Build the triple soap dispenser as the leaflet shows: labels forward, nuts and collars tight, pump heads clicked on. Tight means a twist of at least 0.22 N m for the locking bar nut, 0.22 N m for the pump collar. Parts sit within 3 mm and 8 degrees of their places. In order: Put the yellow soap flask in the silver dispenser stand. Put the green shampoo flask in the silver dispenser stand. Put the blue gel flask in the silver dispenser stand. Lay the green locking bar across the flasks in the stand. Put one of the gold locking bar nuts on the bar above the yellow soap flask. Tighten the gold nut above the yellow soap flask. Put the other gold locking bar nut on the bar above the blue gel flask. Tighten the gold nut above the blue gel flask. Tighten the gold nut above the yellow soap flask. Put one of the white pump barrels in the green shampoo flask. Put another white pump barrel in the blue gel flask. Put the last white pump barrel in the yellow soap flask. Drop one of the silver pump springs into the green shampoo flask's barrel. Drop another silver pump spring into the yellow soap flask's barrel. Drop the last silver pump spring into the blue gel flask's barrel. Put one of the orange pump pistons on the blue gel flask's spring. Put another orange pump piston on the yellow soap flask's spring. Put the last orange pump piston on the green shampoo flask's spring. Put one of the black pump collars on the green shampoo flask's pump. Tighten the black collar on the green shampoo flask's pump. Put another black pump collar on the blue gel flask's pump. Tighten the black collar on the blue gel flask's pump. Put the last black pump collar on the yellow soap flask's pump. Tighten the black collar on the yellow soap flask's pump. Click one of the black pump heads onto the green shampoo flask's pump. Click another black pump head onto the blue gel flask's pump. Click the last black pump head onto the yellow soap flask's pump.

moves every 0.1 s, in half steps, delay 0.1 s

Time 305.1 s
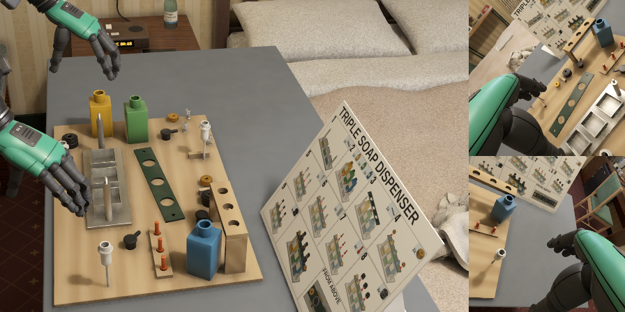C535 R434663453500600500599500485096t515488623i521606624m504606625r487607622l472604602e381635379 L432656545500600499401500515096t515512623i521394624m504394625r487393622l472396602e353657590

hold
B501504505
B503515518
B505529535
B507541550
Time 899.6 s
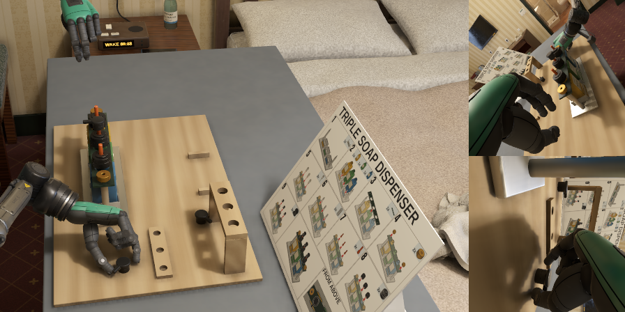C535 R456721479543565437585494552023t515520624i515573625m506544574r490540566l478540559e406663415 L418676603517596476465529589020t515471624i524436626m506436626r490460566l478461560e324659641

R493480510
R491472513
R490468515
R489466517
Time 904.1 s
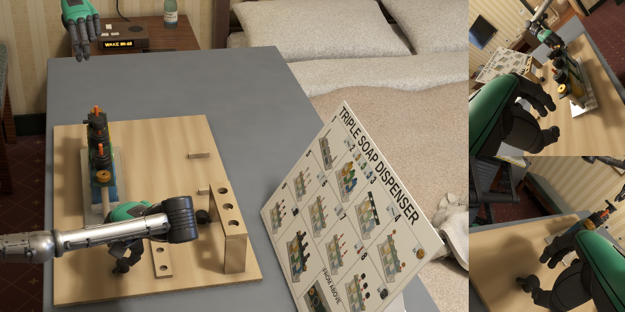C535 R457712476483597519435475572036t515521624i524572625m506572625r490540566l479539559e409661420 L419676603517596476465529589020t515471624i524436626m506436626r490460566l478461560e324659641

hold
hold
R500508500t500502500i500499500m500499500
R500516500500498500500t500507499i500497499m500497499r500500499l500500499
R500526500t500501500i500499500m500499500r500500501l501500500
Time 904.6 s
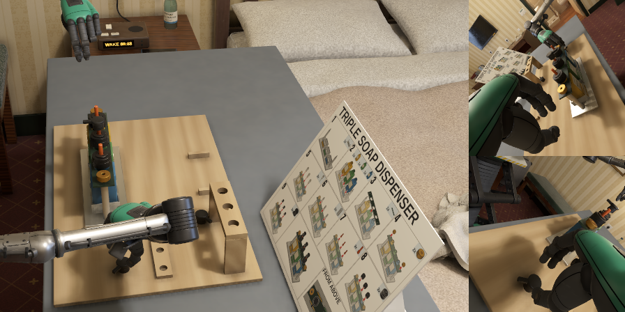C535 R457713476483597518435475572035t515522624i524571625m506572625r490540566l479539559e409661420 L418676603517596476465529589020t515471624i524436626m506436626r490460566l478461560e324659641

R500532500t500505500i500498500m500498500r500500499l500500499
R500528500t500498501i500501501m500501501r500500501l500500501
R500516500
hold
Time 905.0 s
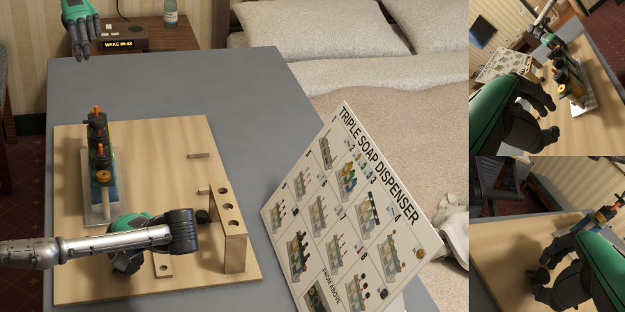C535 R457718476483597518435475571031t515525624i524570625m506570625r490540566l478539559e410664421 L419676603517596476465529589020t515471624i524436626m506436626r490460566l478461560e324659641

R498502499
Rt500504500i500496500m500497500
Rt500506500i500494500m500495500
Rt500506500i500494500m500494500
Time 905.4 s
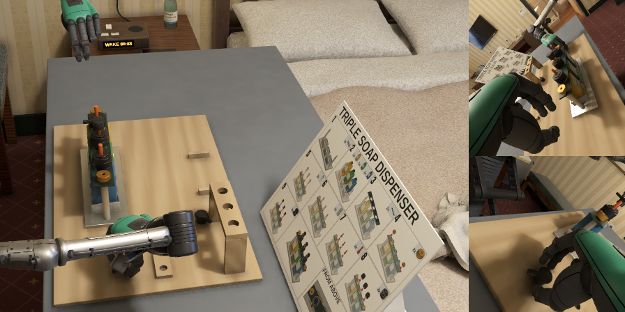C535 R457719476483597518435475571029t515525625i524569626m506569626r490540567l478539560e410664421 L418676603517596476465529589020t515471624i524436626m506436626r490460566l478461560e324659641

Rt500505500i500494500m500494500
Rt500505500i500494500m500494500
Rt500500499i500494500m500500499
Rt500505499i500498499m500497499r500500499
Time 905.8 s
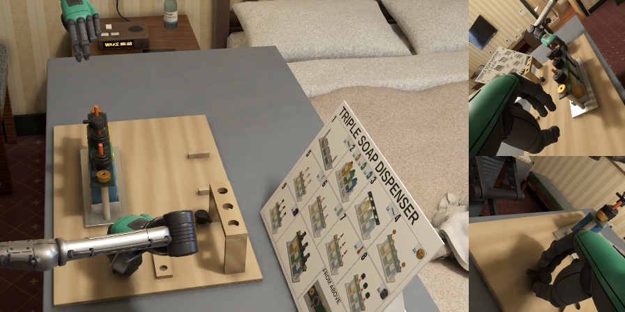C535 R457719476483597518435475571020t515529625i524562626m506565626r490540567l478539560e410664421 L418676603517596476465529589020t515471624i524436626m506436626r490460566l478461560e324659641

Rt501510497i499497498m500495498r500500498l501500498
Rt501512497i499497498r500500497
Ri499496499m500495498r500500497l501500497
Rt501509498r500500497
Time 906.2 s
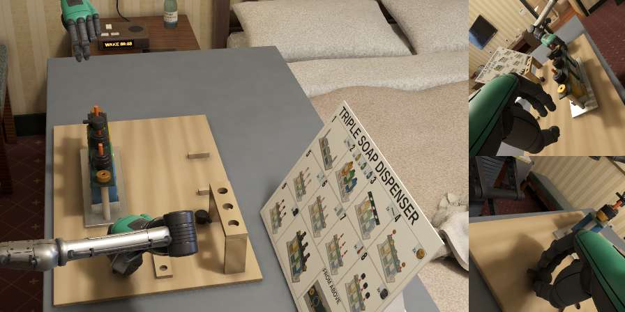C535 R457719476483597518435475571018t515530624i524562625m506565626r490540564l479539558e410664421 L419676603517596476465529589020t515471624i524436626m506436626r490460566l478461560e324659641

Ri499495499m500494498r500500497l501500497
Rr500500497
hold
Rr500500497l500500498
hold
